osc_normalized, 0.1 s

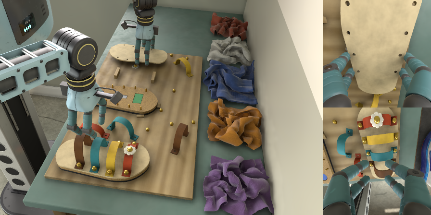R 346 -242 137, 0 0 -100, -11 -99 0, 30, tips 19 -23 131, 19 23 131, -19 24 131, -19 -24 131. L 395 250 41, 0 0 -100, 3 100 0, 100, tips 19 58 131, 19 -58 131, -19 -55 132, -19 54 132. Base. Camera 569 -697 663, -7 72 -69, 99 14 4

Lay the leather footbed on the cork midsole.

[0.000, 0.000, 0.000, 0.000, 0.000, 0.000, 0.46, 0.000, 0.000, 0.000, 0.000, 0.000, 0.000, 0.000, 0.000, 0.000, 0.000, 0.000, 0.000, -0.012, -0.042, 0.015, -0.001, 0.000, -0.139, -0.52, 0.000, 0.000, 0.000, 0.000, 0.000, 0.000, 0.000, 0.000, 0.000, 0.000, 0.000, 0.000, 0.000, 0.000, 0.000]
